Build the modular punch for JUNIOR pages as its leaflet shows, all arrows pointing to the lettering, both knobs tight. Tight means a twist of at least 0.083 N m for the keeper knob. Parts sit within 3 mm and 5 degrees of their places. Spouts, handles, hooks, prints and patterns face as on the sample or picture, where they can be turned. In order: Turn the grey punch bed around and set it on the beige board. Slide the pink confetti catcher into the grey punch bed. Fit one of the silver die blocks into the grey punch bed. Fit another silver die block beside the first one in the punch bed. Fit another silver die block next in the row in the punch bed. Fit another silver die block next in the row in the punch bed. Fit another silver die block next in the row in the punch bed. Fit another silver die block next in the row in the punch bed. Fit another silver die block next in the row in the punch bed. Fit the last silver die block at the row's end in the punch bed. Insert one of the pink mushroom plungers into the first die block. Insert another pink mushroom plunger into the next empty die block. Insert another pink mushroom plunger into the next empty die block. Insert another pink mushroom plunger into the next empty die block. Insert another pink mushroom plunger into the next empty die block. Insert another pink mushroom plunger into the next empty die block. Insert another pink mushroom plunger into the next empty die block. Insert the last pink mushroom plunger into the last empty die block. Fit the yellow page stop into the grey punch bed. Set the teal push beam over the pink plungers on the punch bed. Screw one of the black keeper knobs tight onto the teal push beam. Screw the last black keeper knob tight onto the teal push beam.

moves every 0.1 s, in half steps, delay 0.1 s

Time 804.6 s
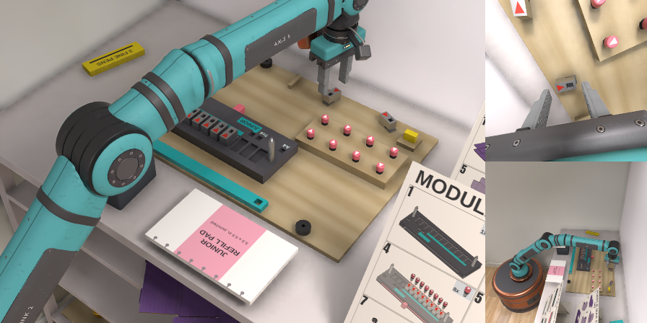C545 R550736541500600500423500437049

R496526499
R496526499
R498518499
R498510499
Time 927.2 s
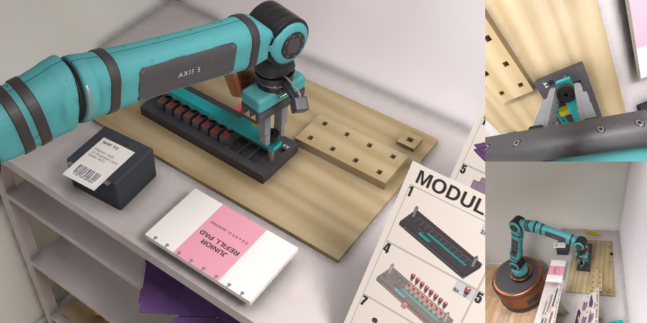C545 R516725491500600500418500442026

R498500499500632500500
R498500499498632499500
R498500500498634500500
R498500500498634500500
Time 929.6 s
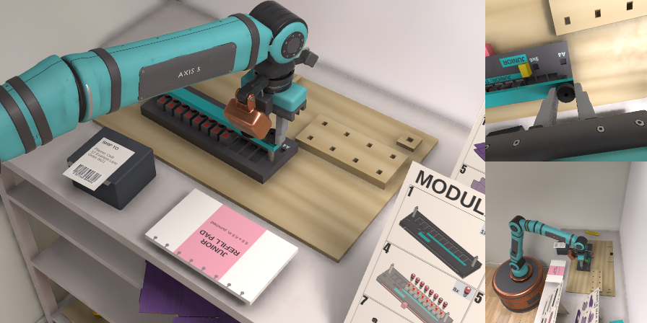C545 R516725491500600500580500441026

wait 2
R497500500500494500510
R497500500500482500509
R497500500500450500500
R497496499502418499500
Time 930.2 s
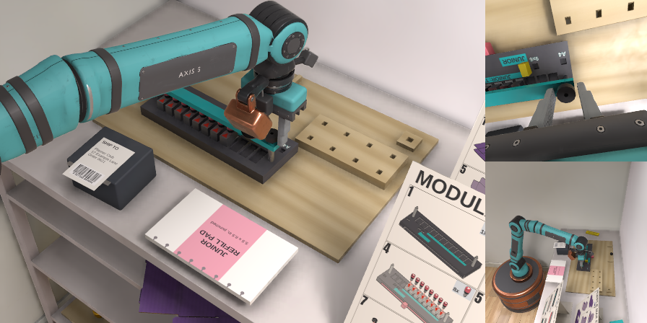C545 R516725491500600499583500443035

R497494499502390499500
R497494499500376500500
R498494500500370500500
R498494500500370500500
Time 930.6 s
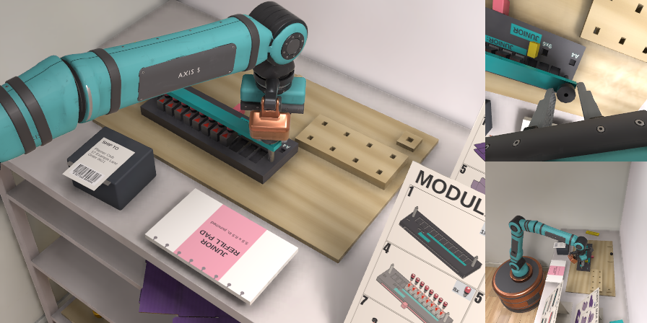C545 R516725491500600500600500500035

R498494500500370500500
R498496499500370500500
R498498499501368498500
R497498500501368499500
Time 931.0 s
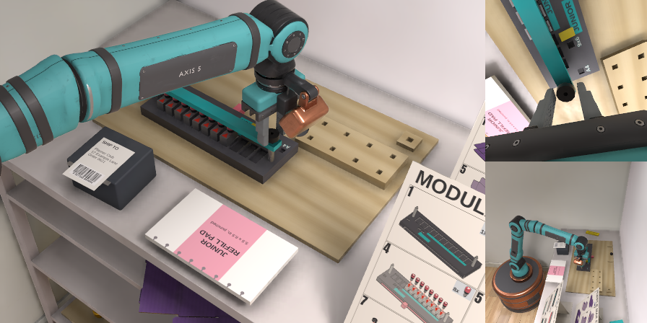C545 R516725491500600500569501572035

R496496498502370499500
R497496499500370500500
R498498498500370500500
R498498500500368500500
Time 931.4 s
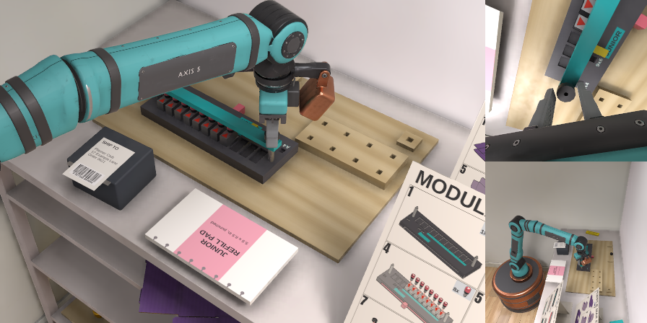C545 R516725491500600500495500600035

R498496499500370500500
R497496501500370500500
R497496500500370500500
R497498500500368500500
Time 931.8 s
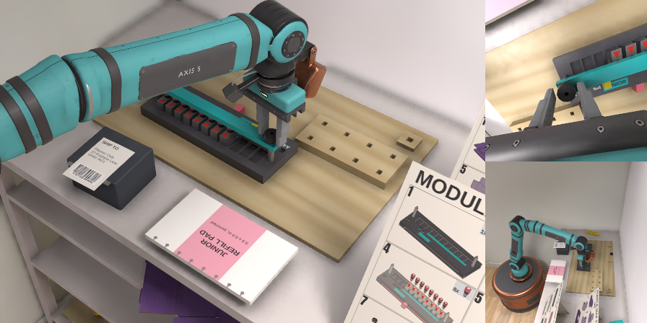C545 R516725491500600499424500565035

R497498499502368499500
R498498499502370499500
R498496498500370500500
R498496500500370500500
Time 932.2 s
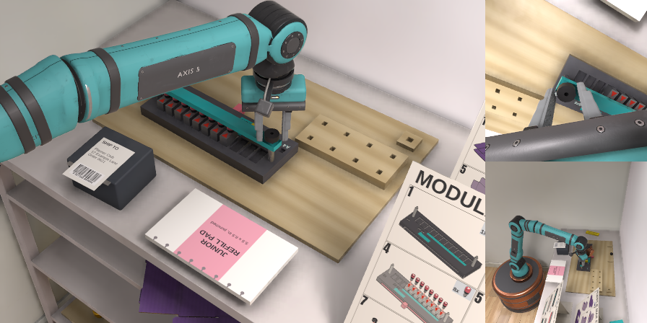C545 R516725491501600500401501488035

R498496499499368502500
R497496501500368500500
R497498500500370500500
R497498500500370500500
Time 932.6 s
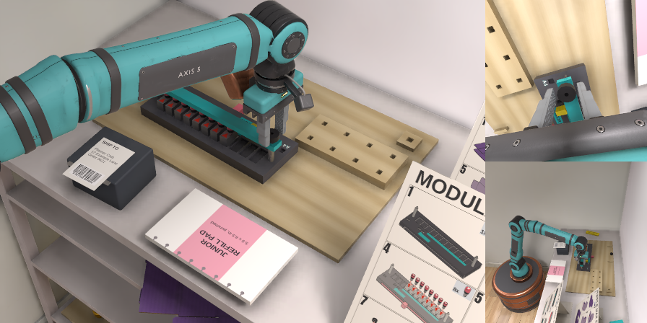C545 R516725491500600500440500420035

R497498499500370500500
R498496499500376500500
R498496498500414500500
hold
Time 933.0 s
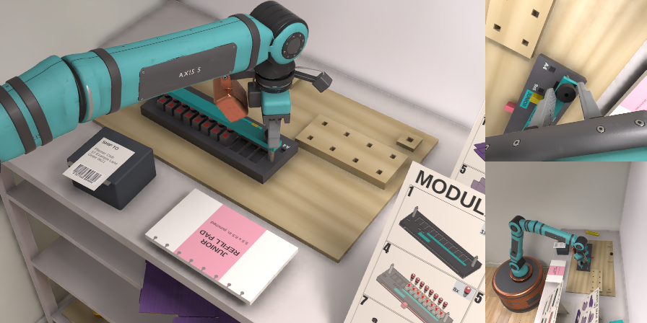C545 R516725491500600501516501401035

hold
R497498501498498499497
hold
R496498501500500500497
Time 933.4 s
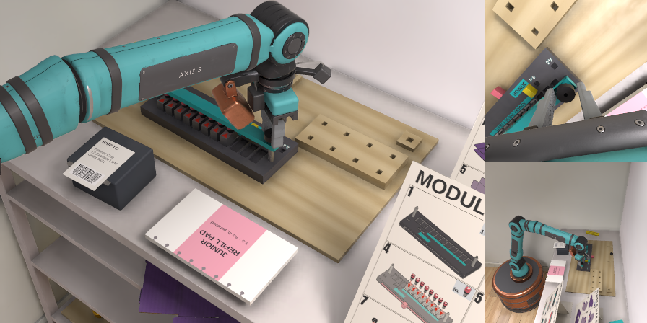C545 R516725491499600500534500406035

hold
R496496499500500500497
R498496499
R498496499501500498497
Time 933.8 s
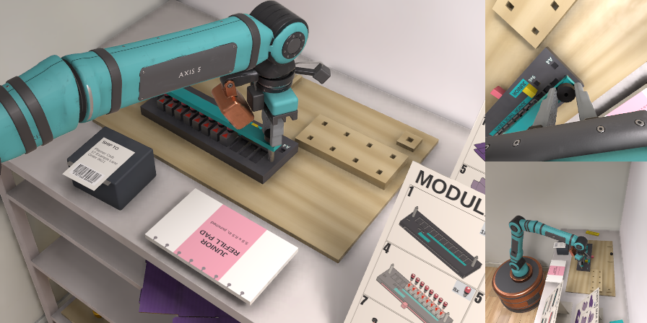C545 R516725491499600500534500406027

hold
R498496499500508500500
R498496499500546500500
R498496499500590500500
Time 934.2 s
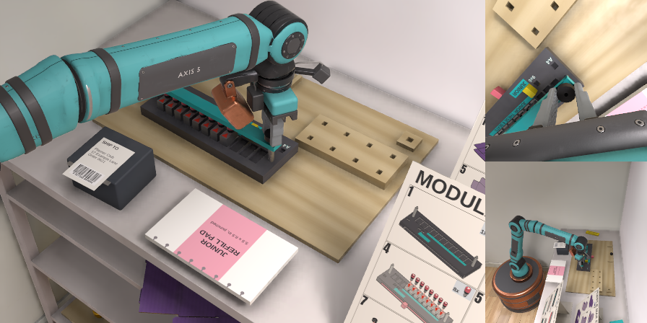C545 R516725491500600500534500406027

R498496499500622500500
R498496500500632500500
R498496500500634498500
R498496501500634500500
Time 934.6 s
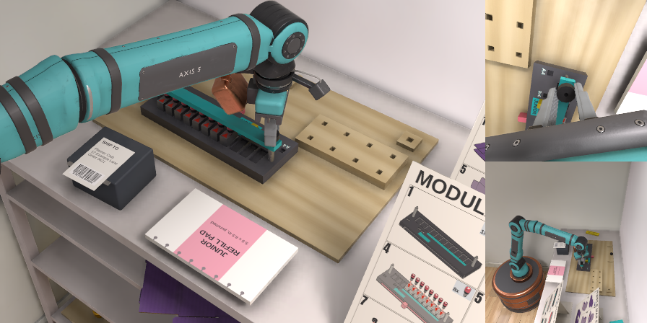C545 R516725491500600500470500404027

R497496499500634500500
R497496500500634500500
R498496499500634500500
R498496499500634500500
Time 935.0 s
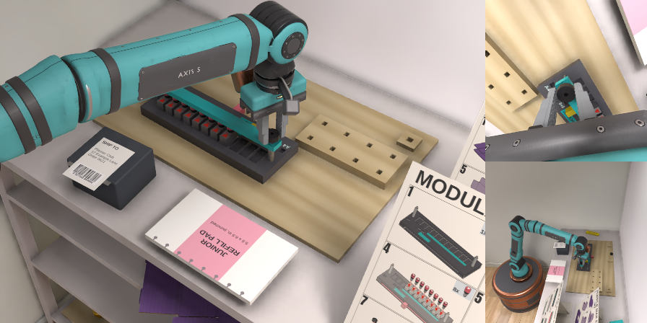C545 R516725491500600500414500449027

R498496500500634500500
R498496500500634500500
R498496500500634500500
R498496501500634500500
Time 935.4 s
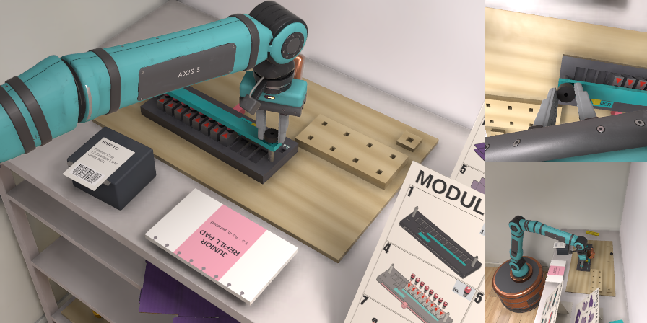C545 R516725491500600500408500539027

R498496501500634500500
R500496500500634500500
R498496499500634500500
R498496499500634500500
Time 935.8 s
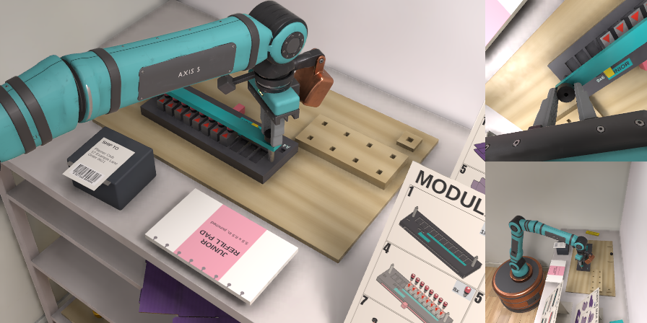C545 R516725491500600500467500594027

R498496500500634500500
R498496500500634500500
R498496501499634498500
R499496498499634498500
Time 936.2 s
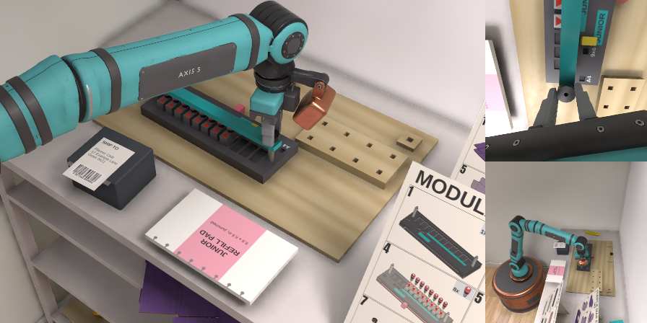C545 R516725491500600500548500588027

R499496498500634500500
R498496499500634500500
R498496499500634500500
R498496500500626500500
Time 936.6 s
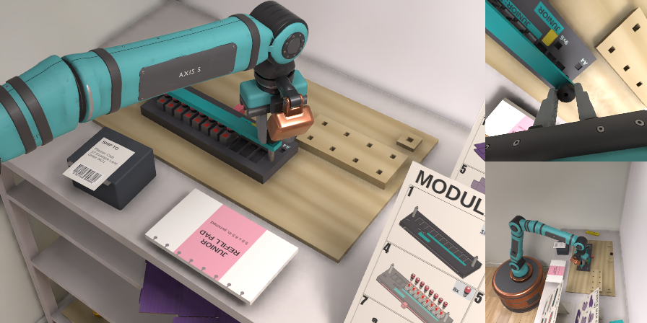C545 R516725491499600500594501534027

R498496500500588500500
R498496498500544500500
hold
hold
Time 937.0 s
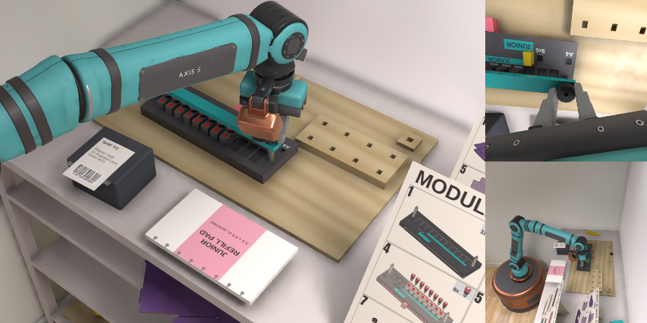C545 R516725491500600500594500467027

hold
R497496499500494500509
R497496499500482500500
R497496499499450498500
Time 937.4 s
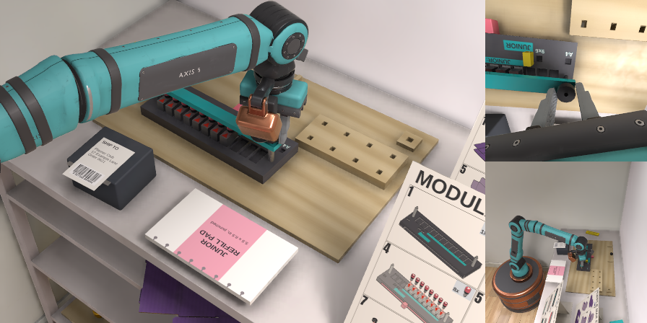C545 R516725491500600500594501466036

R498498501499414498500
R498498500500386500500
R498498500500374500500
R498498500500368500500
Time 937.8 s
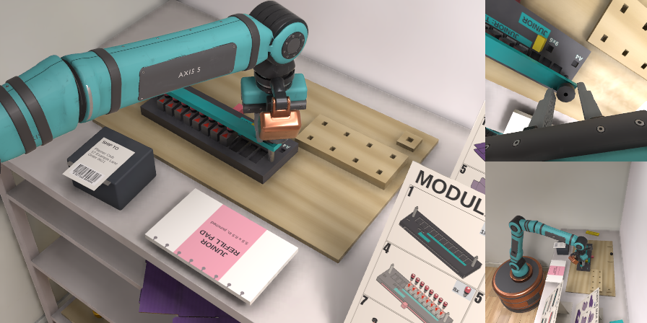C545 R516725491500600500598500519036

R496496499500366500500
R496496498500366500500
R497496500501366498500
R497498500502366499500
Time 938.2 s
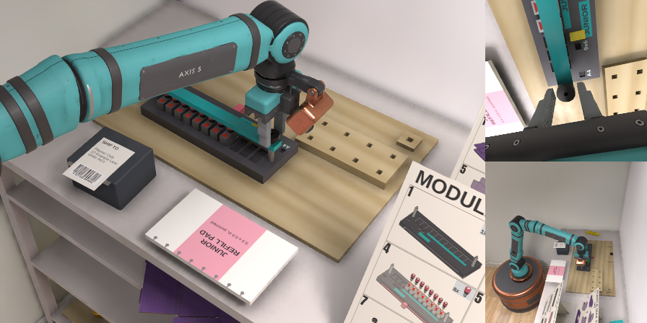C545 R516725491499600500561501579036

R497498499502366499500
R498498499500366500500
R498496500500366500500
R498496500500366500500
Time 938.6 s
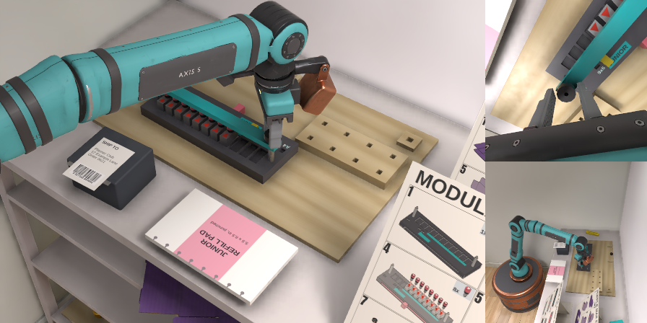C545 R516725491500600500482500598036

R498496499500366500500
R498498499501366498500
R497498500501366499500
R497496499500366500500
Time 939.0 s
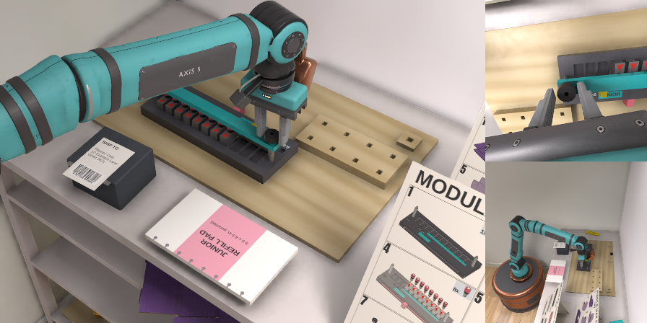C545 R516725491500600500410500543036

R497496499500366500500
R498496500500366500500
R498498500500366500500
R496496499500366500500
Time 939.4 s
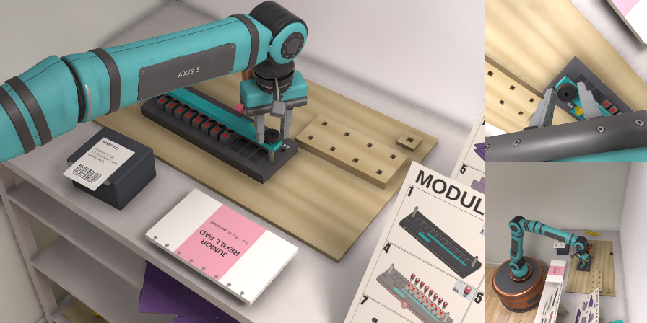C545 R516725491500600500407501462036

R496498498500366500500
R497496500500366500500
R497498500498366501500
R498498501498366501500
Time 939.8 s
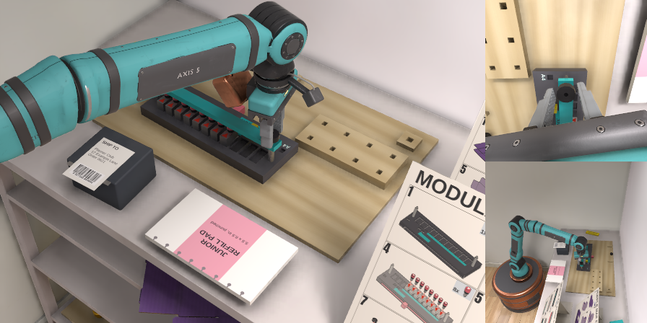C545 R516725491500600501466501406036

R498498499500374500500
R498496500500412500500
hold
hold
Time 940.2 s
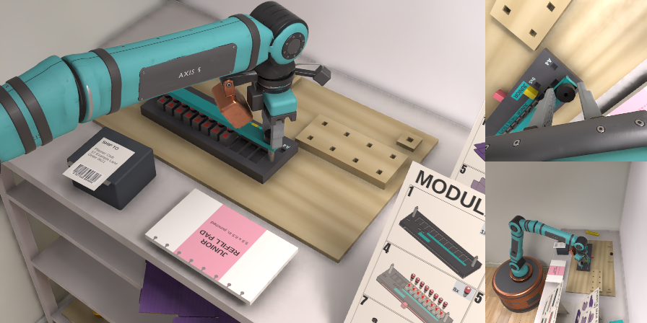C545 R516725491500600500533500405036

R498498499500500500497
hold
R496498499500500500497
hold
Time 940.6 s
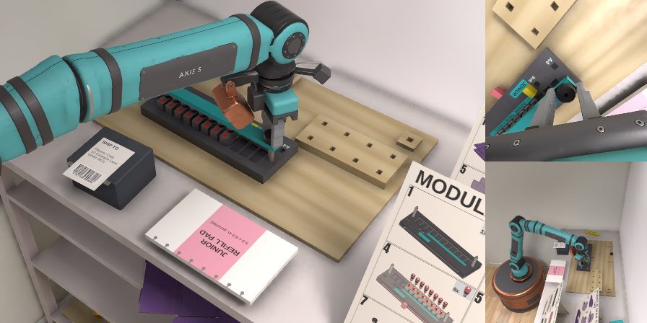C545 R516725491499600500534500406030

R496496499500500500497
R498496499
R498496499501500498497
hold
